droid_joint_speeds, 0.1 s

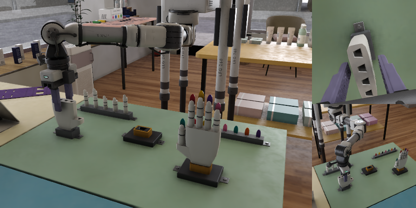R joints -21 98 88 66 84 96 40, 860 -138 107, 0 1 -100, -100 -7 0, 44. Torso joints 567. Base. Camera 1477 521 459, -82 -44 -38, -47 88 -1

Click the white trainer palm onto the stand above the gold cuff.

[-0.03, -0.01, 0.00, 0.04, 0.01, -0.01, -0.01, 0.60, 0.000, 0.000, 0.000, 0.00]
